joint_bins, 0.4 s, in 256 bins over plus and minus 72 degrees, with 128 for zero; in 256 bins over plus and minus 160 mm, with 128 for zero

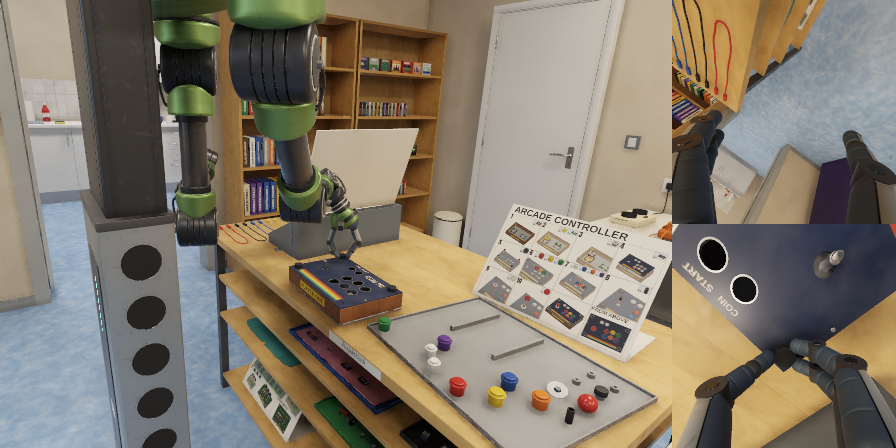R joints -49 37 55 -40 -90 -92, 525 191 878, 0 0 -100, -77 63 0, 16, tips 0 -18 145, 12 15 146, -12 15 146. L joints 69 -9 126 -30 -114 -46, 165 596 941, 16 53 -83, -85 -36 -39, 126, tips 0 75 145, 12 -74 147, -12 -74 147. Torso joints 665. Base. Camera -236 -837 1366, 55 78 -29, 82 -57 4

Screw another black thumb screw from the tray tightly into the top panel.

134 113 153 165 168 38 43 128 127 128 128 130 128 128 131 128 128 128 128 128 128 128 255 128 128 128 128 128 128 128 128 128 128 128 128 128
